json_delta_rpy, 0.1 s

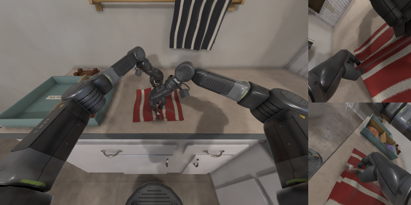R 443 -16 45, 0 -1 -100, 0 100 -1, 0, tips 15 41 123, 21 55 125, 6 45 63, -10 43 56, -22 42 51. L 629 -15 46, 13 0 -99, 0 100 0, 0, tips 16 -40 123, 18 -54 124, 7 -45 63, -10 -43 56, -22 -42 51. Base. Head 0 42. Camera 95 -1 429, 72 0 -70, 0 -100 0

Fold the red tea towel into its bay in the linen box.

{"right": {"position": {"x": -0.7, "y": -0.1, "z": 10.9}}, "left": {"position": {"x": -0.5, "y": 0.7, "z": 11.4}}}
